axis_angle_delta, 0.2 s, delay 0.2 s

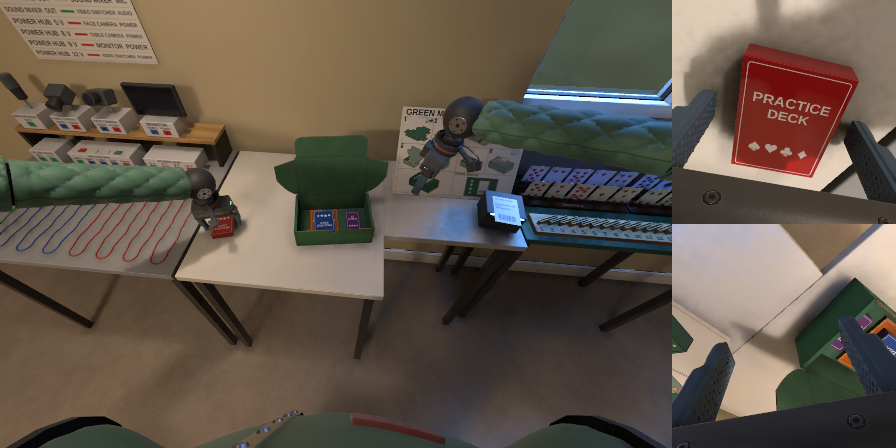R 741 -246 211, 8 19 -98, -80 59 5, 80. L 749 377 19, 14 2 -99, -18 98 -1, 97. Base. Head 0 50. Camera 142 0 753, 64 0 -77, 0 -100 0

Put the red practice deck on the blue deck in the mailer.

right position: 0.0 0.0 0.0
left position: 0.0 0.0 -0.1; rotation: -0.23 0.97 0.06 0.2; gripper: 5.6
base: 0.0 0.0 0.0
